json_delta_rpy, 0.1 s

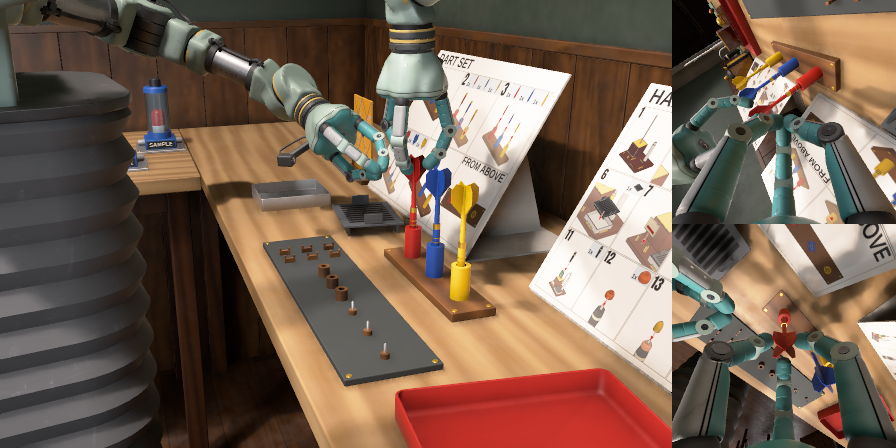R 593 -34 936, 5 3 -100, 13 -99 -2, 26, tips 0 -22 147, 18 11 147, -18 10 146. L 581 52 907, 19 -91 -38, -7 37 -93, 0, tips 0 7 147, 7 -4 147, -7 -4 147. Base. Camera 82 -823 1164, 42 85 -32, 89 -45 -1

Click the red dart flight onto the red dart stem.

{"right": {"position": {"x": -0.2, "y": -0.5, "z": 10.6}, "grip": 0.20, "thumb": {"thumb_x": 0.0, "thumb_y": -1.0, "thumb_z": -0.2}, "index": {"index_x": 1.6, "index_y": 0.6, "index_z": 0.0}, "middle": {"middle_x": -2.6, "middle_y": 1.5, "middle_z": -0.1}}, "left": {"position": {"x": -0.4, "y": 3.7, "z": 3.5}, "thumb": {"thumb_x": 0.0, "thumb_y": 4.3, "thumb_z": 2.3}, "index": {"index_x": 4.4, "index_y": -1.5, "index_z": 1.7}, "middle": {"middle_x": -4.5, "middle_y": -2.3, "middle_z": 1.9}}}
